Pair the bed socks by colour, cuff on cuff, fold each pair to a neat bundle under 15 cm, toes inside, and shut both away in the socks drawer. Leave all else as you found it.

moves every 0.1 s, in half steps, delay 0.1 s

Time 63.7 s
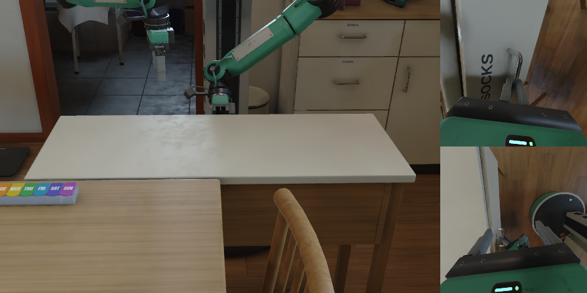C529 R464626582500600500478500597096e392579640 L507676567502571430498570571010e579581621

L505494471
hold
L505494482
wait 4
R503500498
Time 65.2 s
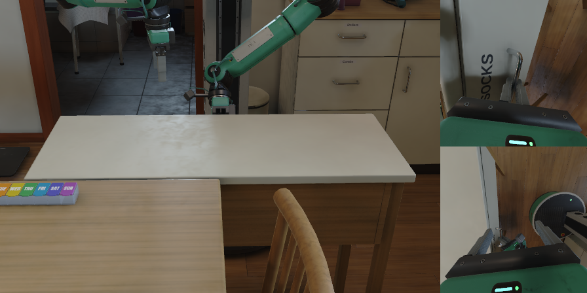C529 R464627581500600500478500597096e393580640 L507676566502571430498570571012e579581621

L504496500
L502492503
L503488508
L501482513
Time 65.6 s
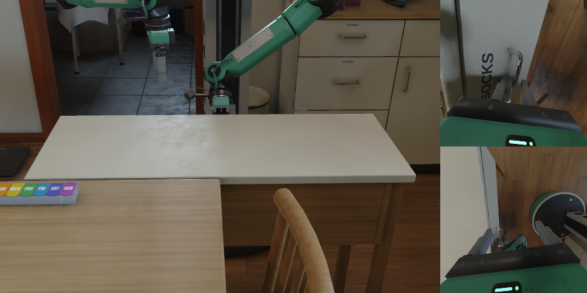C529 R464627581500600500478500597096e393579640 L508675567502570429498571570032e580581621

L501468531
L500452548e522482486
L500440562e525476484
L498434568e525480486
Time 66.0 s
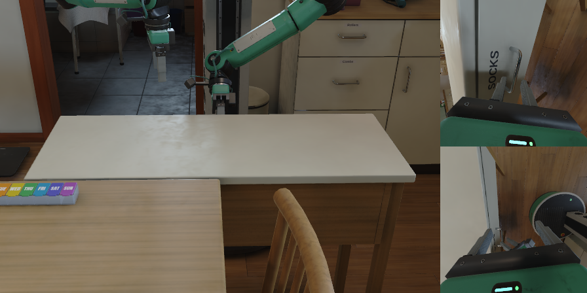C529 R464627581500600500478500597096e393579640 L507664578502570429498571570032e585577618

L497440559e518486491
L500456545e510490493
L499476524
L501492509
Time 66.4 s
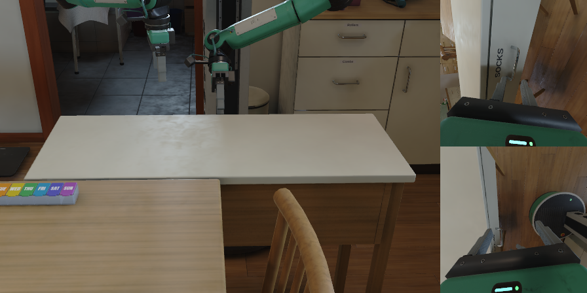C529 R464627581500600500478500597096e393579640 L507656586502570429498571570032e588574617

hold
hold
hold
hold
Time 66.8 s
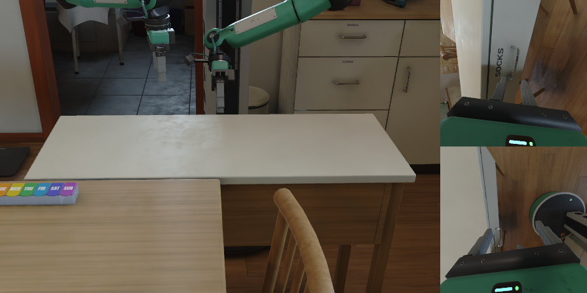C529 R464627581500600500478500597096e393579640 L507656586502570429498571570032e588574617

hold
hold
hold
hold
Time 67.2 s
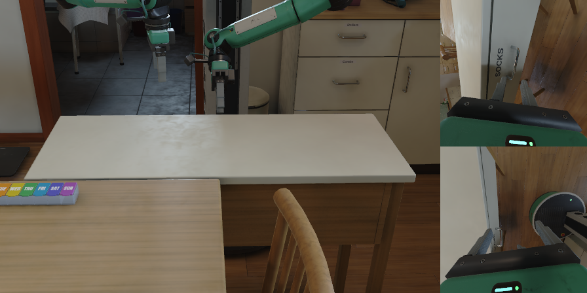C529 R464627581500600500478500597096e393579640 L507656586502570429498571570032e588575617

done
